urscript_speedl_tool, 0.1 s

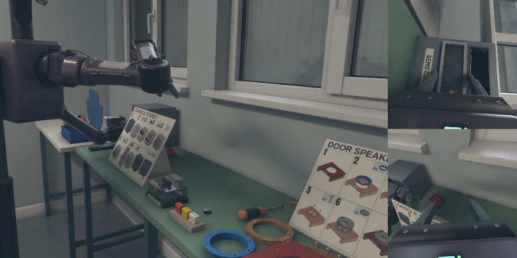R -111 145 1445, 40 62 67, 86 0 -51, 80. L -325 386 1870, 43 0 90, -1 -100 0, 72. Base. Camera 498, 0 20 98, 100 -2 0

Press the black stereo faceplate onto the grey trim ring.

speedl(in_tool([0.000, 0.000, 0.000, 0.00, 0.00, 0.00]), a=5) # right
rq_move(69) # right
speedl(in_tool([0.036, -0.002, -0.062, 0.00, 0.00, 0.00]), a=5) # left
rq_move(88) # left
set_base([0.000, 0.000, 0.00])
